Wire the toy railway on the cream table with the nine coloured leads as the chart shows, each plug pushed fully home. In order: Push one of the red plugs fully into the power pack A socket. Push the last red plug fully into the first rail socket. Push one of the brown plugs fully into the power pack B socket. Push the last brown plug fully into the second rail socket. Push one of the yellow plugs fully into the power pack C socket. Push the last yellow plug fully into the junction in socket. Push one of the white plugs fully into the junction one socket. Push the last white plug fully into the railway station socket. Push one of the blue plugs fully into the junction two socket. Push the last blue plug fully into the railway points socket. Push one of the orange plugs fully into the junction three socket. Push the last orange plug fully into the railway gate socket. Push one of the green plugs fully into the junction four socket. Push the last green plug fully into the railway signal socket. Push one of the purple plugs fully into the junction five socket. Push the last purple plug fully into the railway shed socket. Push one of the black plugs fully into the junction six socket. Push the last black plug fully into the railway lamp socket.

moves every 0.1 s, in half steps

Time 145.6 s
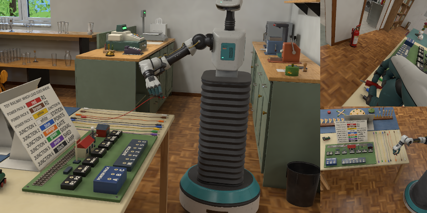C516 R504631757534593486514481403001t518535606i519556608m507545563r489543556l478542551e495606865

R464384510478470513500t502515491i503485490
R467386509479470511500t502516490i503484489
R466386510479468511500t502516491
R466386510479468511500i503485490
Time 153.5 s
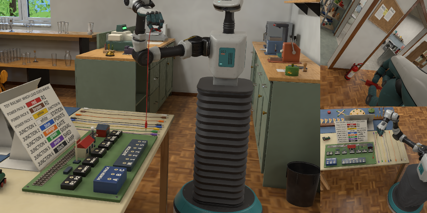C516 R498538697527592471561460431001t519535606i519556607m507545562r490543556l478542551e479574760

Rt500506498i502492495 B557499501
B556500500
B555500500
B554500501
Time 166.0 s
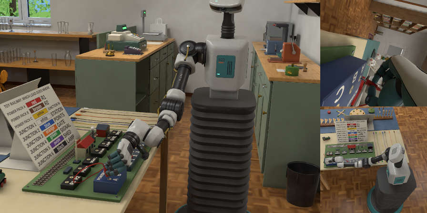C516 R455648550419545464541500409001t519535607i519555607m507545562r490543555l478542551e517621661

R499496502
R501500503
R501502503
R502502501
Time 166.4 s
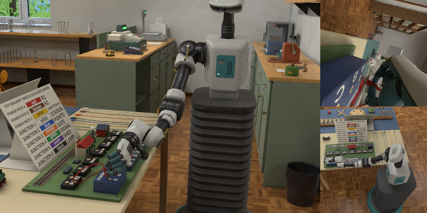C516 R455649550419545463541500409001t519535607i519555607m507545562r490543555l478542551e517621660

Rt500508496
R503502503t500510495i502490493r500500501
Rt501512494i503489492
Rt501513493i503487491
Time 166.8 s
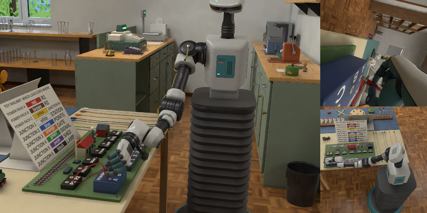C516 R455649550418545463541500409001t519535606i519556607m507545562r490543556l478542551e517621660

Rt501515493i503486490
R503500503t502516492i504484489
R503494503t502516491
R503490503
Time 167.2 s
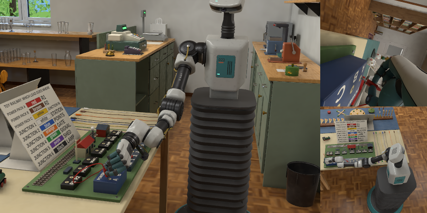C516 R455649550419545463541500409000t519535606i519556608m507545562r490543556l478542551e517621660

R504490506
R505492508t501511495i503488492r500500499
R505498508t500506497i502492494
R502500505
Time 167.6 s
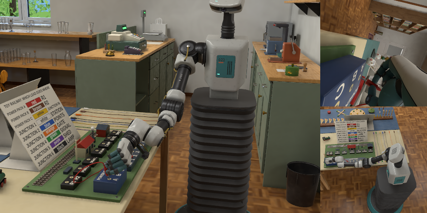C516 R455648551419545463541500409001t519535606i519556608m507545562r490543556l478542551e517622662

R501504503
R502504501t500507497
hold
hold
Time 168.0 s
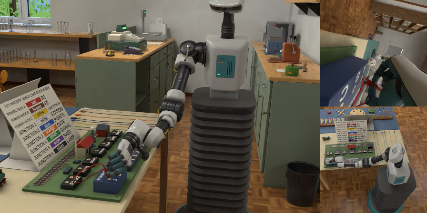C516 R455649551419545463541500409001t519535606i519556607m507545562r490543556l478542551e517622662

hold
hold
Rt500509496i501490493
R503500503t500507497i501491494
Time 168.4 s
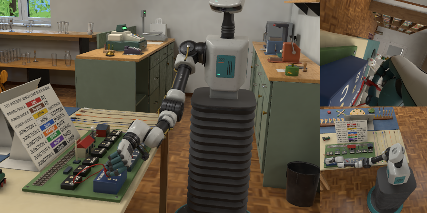C516 R455649551419545464541500409001t518535606i519556607m507545562r490543556l478542551e517622661

Rt501509496i502490493
Rt501511495i503489492
Rt501513494i503487491
Rt501514493i503486490
Rt502516492i504484489
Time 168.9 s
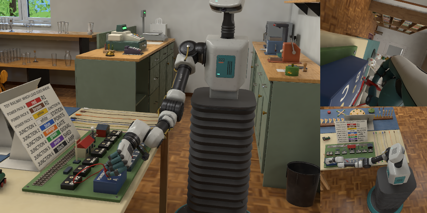C516 R455649551419545463541500409001t518535606i519556607m507545562r490543556l478542551e517622662

R507500505
R510502506
R513502505i504484488
R513504505
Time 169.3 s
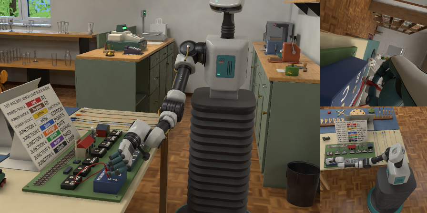C516 R456649552418545463541500409000t518535606i519556608m507545562r490543556l478542551e518623662

R512504502
R511504504
R509506504
R507508505
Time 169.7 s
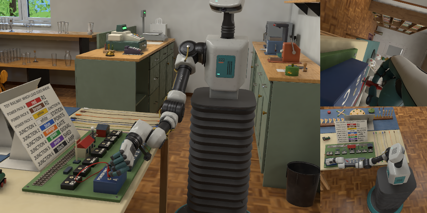C516 R458650552418545463541500409000t518535606i519556608m507545562r490543556l478542551e518623663

R505510504
R505512504
hold
hold
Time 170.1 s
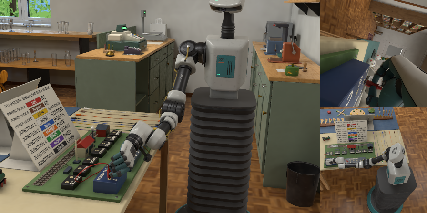C516 R458651552418544463541500409001t518535607i519556608m507545562r490543556l478542551e518623663

R503510503503500499500
R503514503
R505516504
R505518504
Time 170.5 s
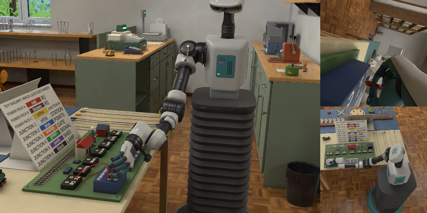C516 R458651552418545463541501409000t517535606i519556608m507545562r490543556l478542551e518623662

R505520504
R505522504
R502522505
R502524505
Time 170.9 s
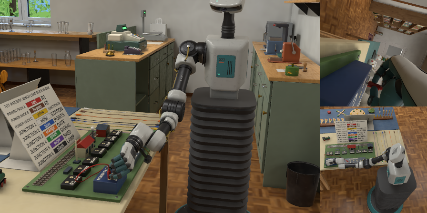C516 R458652552418544463541500409000t515535606i519556608m507545562r490543556l478542551e518623662

hold
hold
R501504503503502497500t504512494i503487491
R502496501t502504498i501495497
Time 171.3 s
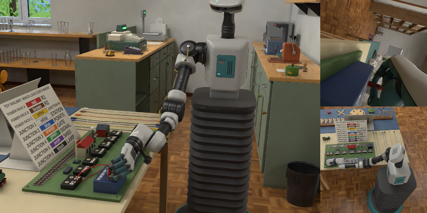C516 R458653552418545463541500409001t515535606i519556608m507545562r490543556l478542551e518623662

R502494501t500499500i500501500
R502494501t500496501i500503500
Rt499494502i499505500
R504492501t501492501i499510500m500499505r500498504l501499504
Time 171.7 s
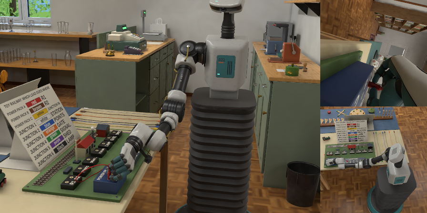C516 R458654552419546465540501409006t515531607i518559608m507545562r490543556l478542551e519623662

R520482510t502495500i499507500m500498507r500499503l501499503
R540472520t502500499m500499508r500498506l501498506
R553462525m500500506l500500503
R551450524m500500505l500500503
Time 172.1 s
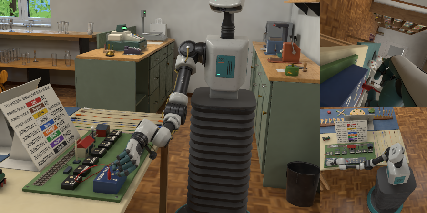C516 R464649554419546464541501409012t517528606i517566608m507544571r490541562l478540556e522628666

R538426517r500500502l500500502
R525404512r500500502
R516390515502500494500r500500502
R508392523505500487500r500500502l501500501
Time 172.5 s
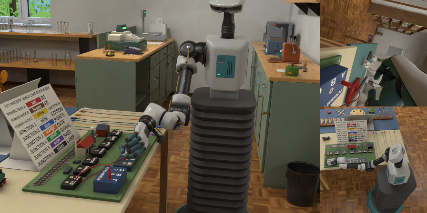C516 R470635557419546464541501409011t517529606i517566608m507543574r490540564l478540558e526629666

R498422533511500476500r500500502
R489460541516500470500
R483486545518500464500l500499501
R481494544517500462500
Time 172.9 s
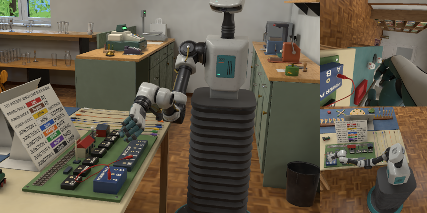C516 R469623565430565469541501409011t517529606i517566608m507543574r490540566l479539559e518625665

R480498541517500462500
R480498540518500464500
R480496540519500462500
R482498540517500462500
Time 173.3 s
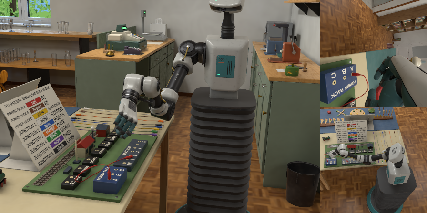C516 R465624574450584479542502409011t517529606i517566608m507543574r490540566l478539560e505621666

R480500540517500462500
R480500540517500462500
R480500540516500463500
R480500540518498464500
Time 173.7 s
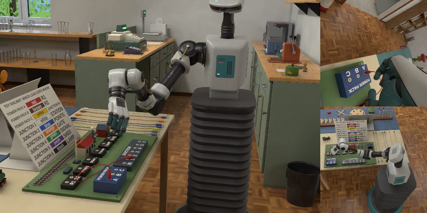C516 R462625581471595488542501409011t517529606i517566608m507543574r490540566l478539560e493615670

R480500540519498462500
R480500540517500462500
R480502540516500463500
R480502540516500463500
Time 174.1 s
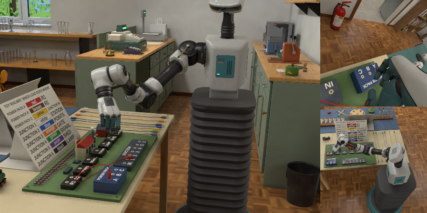C516 R459626589497600500543501410011t517529606i517566608m507543574r490540566l478539560e484608672

R480502541516500463500
R482504542516500463500
R482504540516498465500
R481504538515498467500
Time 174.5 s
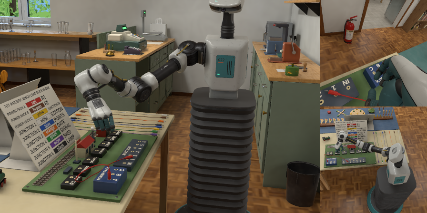C516 R455628599526596513544501410011t517529606i517566608m507543574r490540566l478539560e478600673

R486502531512500475500
R493500525509500482500
R499498515505500491500
hold
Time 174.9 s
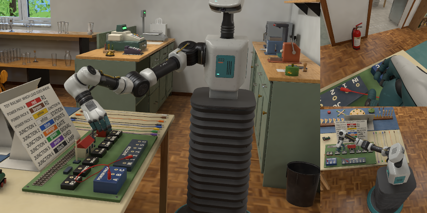C516 R453628603539590519544500410011t517529606i517566608m507543574r490540566l478539560e476594671

hold
hold
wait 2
R505496504
hold
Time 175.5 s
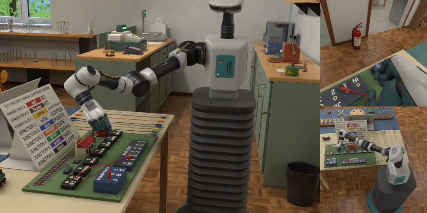C516 R453628603539590520544501410011t517529606i517566608m507543574r490540566l478539560e477594671

hold
hold
R518514509500496500500
R535536514500494500500i500499500
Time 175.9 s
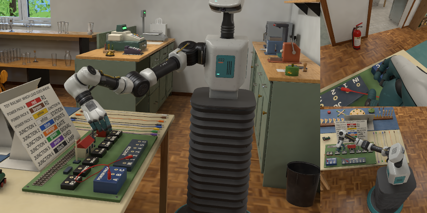C516 R454629604539590520545501411011t517529606i517566608m507543574r490540566l478539560e477596672

R552562520499490502500
R560574523497488501500
R567584526498488499500
R565584525498488499500t501501500
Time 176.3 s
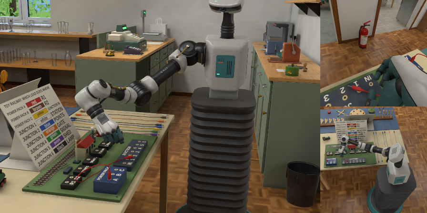C516 R463642607536590522551500414011t517529606i517565608m507543574r490540566l478539560e479609681

R552580520500490500500
R535570514500492500500
R519554507
R509540505
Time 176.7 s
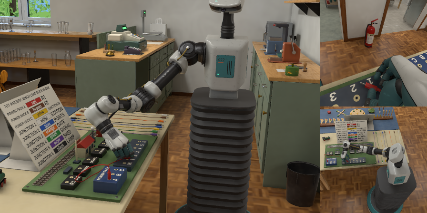C516 R472660611535590524557500418010t518529606i517565608m507543574r490540566l478539560e483617684

R503518503
R501504503
hold
hold
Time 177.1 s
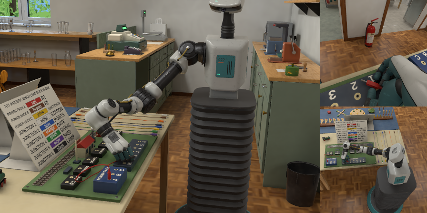C516 R473662611535590524557500418010t518530606i518565608m507543574r490540566l478539560e484617684

Rt499504500i500495500
R501498503
hold
Rt500502500i501495500
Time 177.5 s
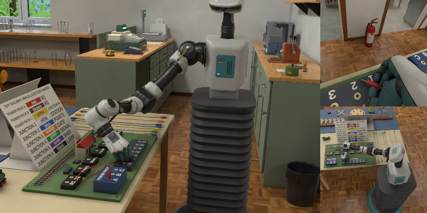C516 R472662611535590524557500418004t518533606i518560607m507543574r490540566l478539560e484617684

hold
Rt500502501i501496501
Rt500499500i500500499
Rt500502499i500498499m500500498r500500498l500501498
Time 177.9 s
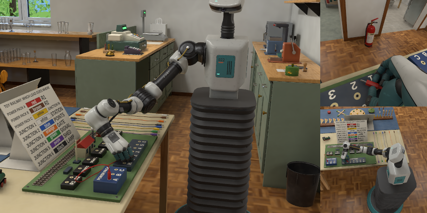C516 R472662611535590524557500418002t518534606i519558607m507543574r490540566l478539560e484617684

R503496503t500503498i500497498m500500497r500500497l501500497
Rm500500497l501501497
Rt500503499i501496499m500500497r500500497l501501497
R502496501t500501500i501498500m500500497r500500497
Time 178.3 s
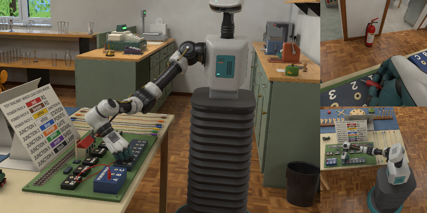C516 R472662611535590524557500418001t518534606i519557607m507544570r490540562l479540556e484618684

Ri500498500m500500497l500500498
Rr500501498l500500499
R501492503t500502499i500497499r500501499
R501474503t500505498i501495497
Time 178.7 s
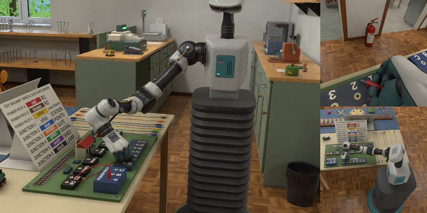C516 R472662611535590524557500418001t518534606i519557608m507544568r490541560l479540554e484617684

R501448498499500502500t500507497i501493496m500501498r500501498l500501498
R498422489495502509500m500500497
R494406476490502515500t501508497i502492497r500501497l500501498
R487404463487502523500m500501497l500501498
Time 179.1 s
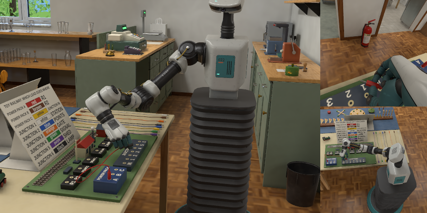C516 R471646607528594520556500417000t518535606i519556608m507544565r490542557l478541552e481615685

R483406450484502530500t501509496i501492496r499501498
R483412444481502533500t501508496
R480414445480502535500
R482416448481504533500
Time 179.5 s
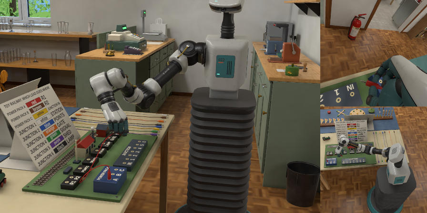C516 R465629595506600507554502416001t518535606i519556608m507545563r490543556l478542551e483611677

R482416446480504535500
R482418446480504535500t501509495
R482416446480502535500t501510494i502491494
R482416448480502535500t502512493i503489493
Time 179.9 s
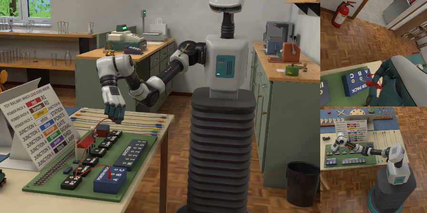C516 R460613584483598493551503414000t518535606i519556608m507545563r490543556l478542551e488605666

R482416446480502535500t502514493i503488492
R482418446480504535500t502515492i503486491
R482420446480504535500t502517490i503485490
R482422448481502533500
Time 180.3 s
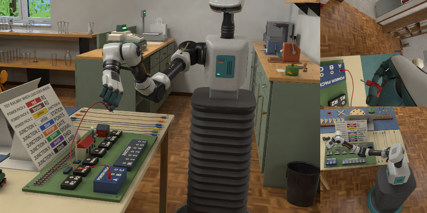C516 R455597572460589481549503413000t518535606i519556608m507545563r490543556l478542551e494598656

R484428453484502530500i503485490
R487440463486502525500
R491454473488502519500
R497474486
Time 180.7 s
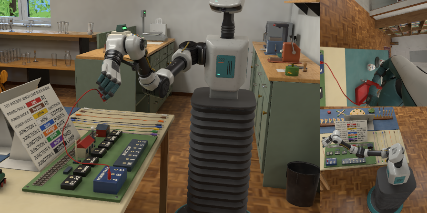C516 R451586564446580474547503412000t518535606i519556608m507545563r490543556l478542551e499591650

Rt501512494i502488493r500501499
R502496501499500502500t501508496i501492495m500500499l500500499
Rt501507497i501493496
hold
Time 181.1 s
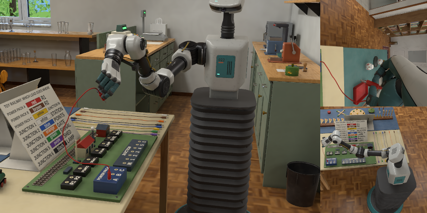C516 R451586564445580474547503412000t518535606i519556608m507545562r490543555l478542550e499590649

hold
R503496503 B502500500
B509499498
B520499496
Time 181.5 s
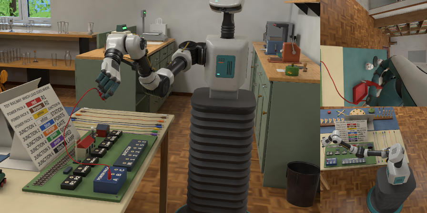C516 R450585563445579474547503412001t518535606i520556608m507545562r490543555l478542550e499591648

B527498495
B528498495
B521499497
hold
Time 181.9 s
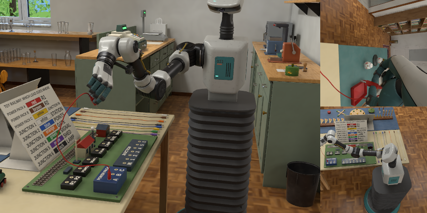C516 R446587552445580475546503411001t518535606i520556608m507545562r490543555l478542550e496590639

hold
hold
hold
hold
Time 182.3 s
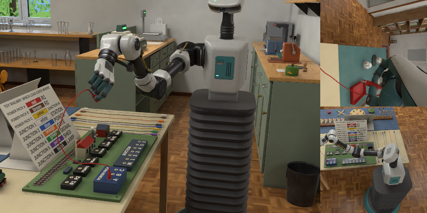C516 R447585555445579474546503411001t518535606i520556608m507545562r490543555l478542550e495591639

hold
hold
hold
hold
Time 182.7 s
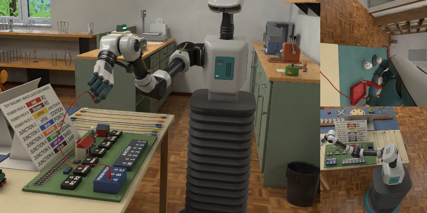C516 R446586554445580474546503411001t518535606i520556608m507545562r490543555l478542550e495591639

hold
hold
R497514490497500507500
R491534479492502514500
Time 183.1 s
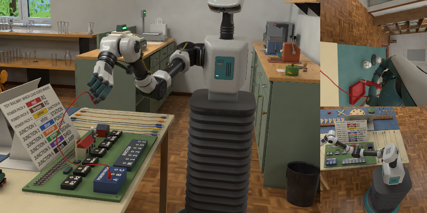C516 R446588553443578473546503411001t518535606i520556608m507545562r490543555l478542550e496591639

R484560468488502519500t502509495i501492495m500500501l501500501
R478570462486502525500t502508496i500493496
R474580456485504528500t502510495i501491495
R472584455482504530500t501511494i501490494
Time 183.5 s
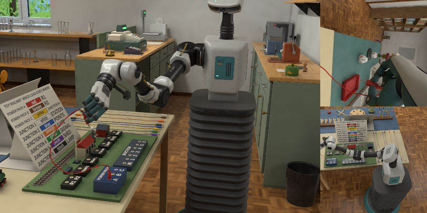C516 R440602544430564468543502410001t519535606i519556608m507545563r490543555l478542551e499599641

R471588459482502530500t502513493i502489493
R468590471485502528500t502515492i502487492
R463594490486502525500t502516491i503486491
R461592513489502517500t502517490i503485490
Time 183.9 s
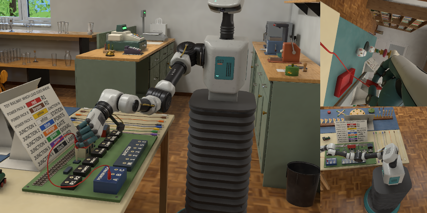C516 R432621539420548464541500409000t519536606i519556608m507545563r490543555l478542551e501606643

R458586535494502510500
R458578548t502514492i503486491
R459576555499500504500t501510495i502490494m500500499
R461574558t501507496i501493496
